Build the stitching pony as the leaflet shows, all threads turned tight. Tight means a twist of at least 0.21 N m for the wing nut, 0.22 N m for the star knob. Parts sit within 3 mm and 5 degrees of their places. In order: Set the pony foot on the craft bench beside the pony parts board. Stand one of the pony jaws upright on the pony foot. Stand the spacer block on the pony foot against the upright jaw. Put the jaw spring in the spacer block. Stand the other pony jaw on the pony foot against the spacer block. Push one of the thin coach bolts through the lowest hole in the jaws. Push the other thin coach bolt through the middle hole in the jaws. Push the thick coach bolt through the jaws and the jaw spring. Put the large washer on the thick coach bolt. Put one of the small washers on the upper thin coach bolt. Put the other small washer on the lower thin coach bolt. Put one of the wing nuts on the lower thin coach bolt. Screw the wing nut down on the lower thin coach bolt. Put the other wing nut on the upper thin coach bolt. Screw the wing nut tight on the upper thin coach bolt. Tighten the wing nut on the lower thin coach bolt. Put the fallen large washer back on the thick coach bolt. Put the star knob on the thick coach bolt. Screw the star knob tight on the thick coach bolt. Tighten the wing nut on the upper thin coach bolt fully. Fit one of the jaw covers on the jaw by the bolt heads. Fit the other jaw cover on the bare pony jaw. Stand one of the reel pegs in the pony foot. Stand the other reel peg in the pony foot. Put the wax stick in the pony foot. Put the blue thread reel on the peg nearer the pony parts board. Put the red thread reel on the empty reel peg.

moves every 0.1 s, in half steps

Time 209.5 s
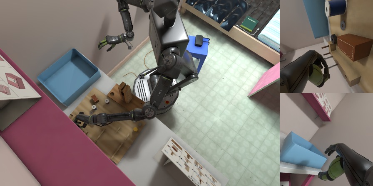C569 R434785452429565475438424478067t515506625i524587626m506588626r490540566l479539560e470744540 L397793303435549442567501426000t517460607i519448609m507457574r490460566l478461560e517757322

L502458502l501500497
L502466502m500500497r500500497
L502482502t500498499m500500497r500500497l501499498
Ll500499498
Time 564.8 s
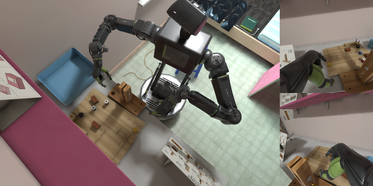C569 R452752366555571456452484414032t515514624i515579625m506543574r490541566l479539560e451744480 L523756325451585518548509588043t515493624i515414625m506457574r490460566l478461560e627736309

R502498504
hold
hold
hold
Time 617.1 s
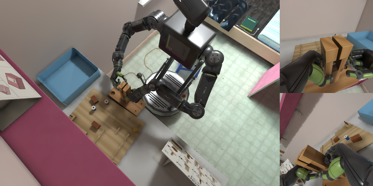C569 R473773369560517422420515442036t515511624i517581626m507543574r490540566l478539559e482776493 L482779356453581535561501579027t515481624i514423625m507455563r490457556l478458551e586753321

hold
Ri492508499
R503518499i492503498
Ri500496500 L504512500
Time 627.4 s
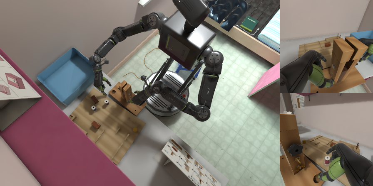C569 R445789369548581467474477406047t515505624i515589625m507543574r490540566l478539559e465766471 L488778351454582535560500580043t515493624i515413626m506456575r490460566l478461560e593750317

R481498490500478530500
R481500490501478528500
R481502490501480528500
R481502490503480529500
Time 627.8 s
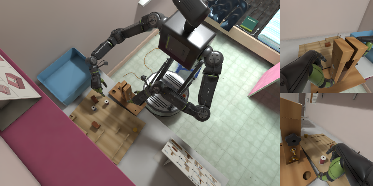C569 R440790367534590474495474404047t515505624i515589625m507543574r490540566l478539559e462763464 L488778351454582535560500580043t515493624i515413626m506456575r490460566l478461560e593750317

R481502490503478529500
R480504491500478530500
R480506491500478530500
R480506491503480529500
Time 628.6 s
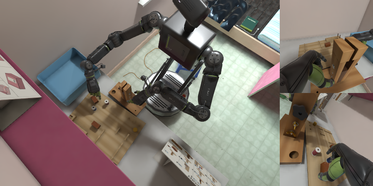C569 R428794363500598482536483408047t515505624i515589625m507543574r490540566l478539559e460758453 L488778351454582535560500580043t515493624i515413626m506456575r490460566l478461560e593750317

R479508489503478529500
R479508484502480530500
R479508484500480530500
R481508485500480525500
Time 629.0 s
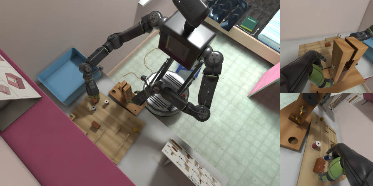C569 R422797360482597482553494415047t515505624i515589625m507543574r490540566l478539559e460755447 L488778351454582535560500580043t515493624i515413626m506456575r490460566l478461560e593750317

R484506487500484521500
R491504491501490514500
hold
hold
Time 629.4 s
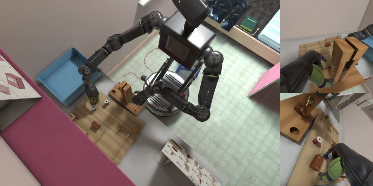C569 R419798358473594480560500420047t515505624i515589625m507543574r490540566l478539559e460754443 L488778351454582535560500580043t515493624i515413626m507456575r490460566l478461560e593750317

hold
hold
R504512502499500502500
R504526502
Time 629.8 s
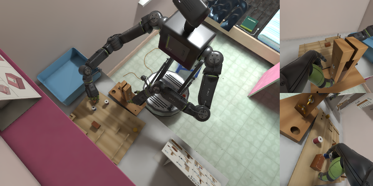C569 R419800358473594480560501420047t515505624i515589625m507543574r490540566l478539559e460754444 L488778351454582535560500580043t515493624i515413626m506456575r490460566l478461560e593750317

R504530502499502502500
R502524501
R502520501499500502500
R502514501
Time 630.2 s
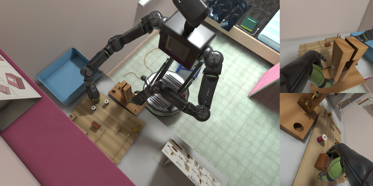C569 R419806358472594480560501420047t515505624i515589625m507543574r490540566l478539559e461757444 L488778351454582535560500580043t515493624i515413626m506456575r490460566l478461560e593750317

R504508502
hold
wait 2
Rt500506500i500494500
hold
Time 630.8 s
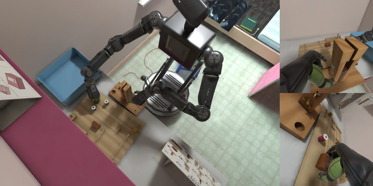C569 R419807358472594480560501420046t515505624i515588625m507543574r490540566l478539559e462757444 L488778351454582535560500580043t515493624i515413626m506456575r490460566l478461560e593750317

Rt500506500i500494500
Rt500505500i500494500
Ri500495500
Rt500503500i500495500
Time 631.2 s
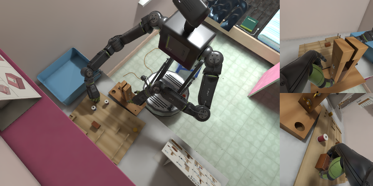C569 R419807358472594480560501420035t514512624i515581625m507543574r490540566l478539559e462757444 L488778351454582535560500580043t515493624i515413626m506456575r490460566l478461560e593750317

Rt501502500
Rt501508499i501491499m500500498r500500499l501500499
Rt502515498i502485498m500500497r500500497l501500497
Rt501517498i502483498m500500497
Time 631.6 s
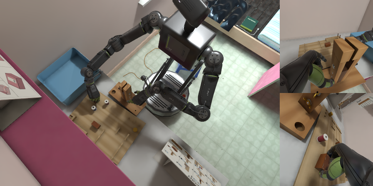C569 R419807358472594480560501420033t515513624i515579625m507543572r490540564l479539558e462757444 L488778351454582535560500580043t515493624i515413626m507456575r490460566l478461560e593750317

R503490499t501519498i502482498m500500497r500500497 L511498492
R503480499i501482497m500500497r500500497l500500498 L528498477
R504464502m500500497l500500498 L546496461
R504448502m500500497r500500497l501501498 L559496450
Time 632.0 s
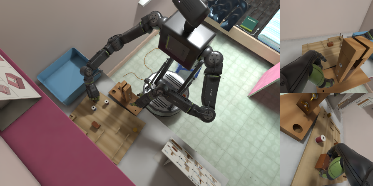C569 R419802358472594480560501420033t515513624i515578625m507543568r490540561l479540555e461756444 L495777345454582535560500580043t515493624i515413626m506456575r490460566l478461560e600749315

R510430507496500500500i502482497m500500497r500500497l501501498 L558498452
R517414518488502496500e484486543 L546498461
R525406534483506493500m500500497r500501498l500500498 L528498477
R530404541479508493500 L511498492
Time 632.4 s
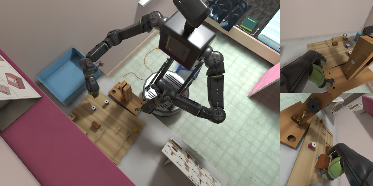C569 R423783362473592472557492418033t515513624i515578625m507543565r491541558l479540553e458754454 L503777337454582535560500580043t515493624i515413626m506456575r490460566l478461560e613747314

R533408545476510494500
R533410545475514496500t500518497m500501499r499501499l500501499 L502498501
R534410543476520498500
R536414540479526498500
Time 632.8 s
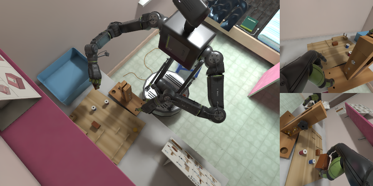C569 R430764371471587459546476415033t515513624i515578625m507544563r490542557l479541552e458753472 L503777337454582535560500580043t515493624i515413626m506456575r490460566l478461560e613747314

R531424535485530499500m500501499r500501499l500501499
R524436527490532502500
R517448518495534502500
R513458514500536500500
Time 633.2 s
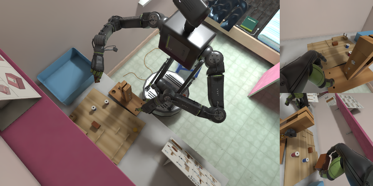C569 R434751377460584463524470408034t515513624i515578625m507545562r490542556l478542551e458750482 L503777337454582535560500580043t515493624i515413626m506456575r490460566l478461560e613747314

R509464509504536497500
R504468505505536496500
R503470504506536497500
R503474504509536496500
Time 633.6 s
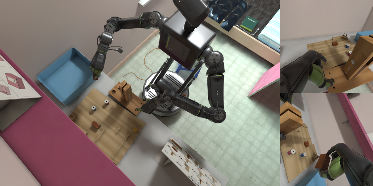C569 R434745378454586478498474403034t515513624i515578625m507545562r490542556l478542551e456747477 L503777337454582535560500580043t515493624i515413626m506456575r490460566l478461560e613747314

R502476501508534493500
R500476500509534491500
R500476500511534492500
R502478501511534492500
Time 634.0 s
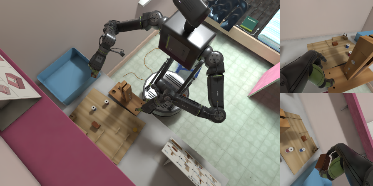C569 R434741379456590496472482406034t514513624i515578625m507545562r490542556l478542551e454744466 L503777337454582535560500580043t515493624i515413626m506456575r490460566l478461560e613747314

R502478501512534491500
R502478501511534488500
R504478502511532488500
R505480503511532488500e498466453
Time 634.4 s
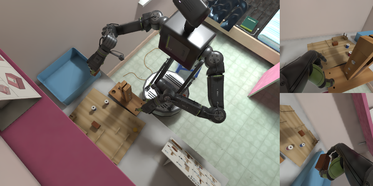C569 R434737380466593514448494415034t514513624i515578625m507545562r490542556l478542551e452739454 L503777337454582535560500580043t515493624i515413626m506456575r490460566l478461560e613747314

R507480504510528490500e495462470
R506482506506522492500e495462484
R504488505505516496500e497470489
hold
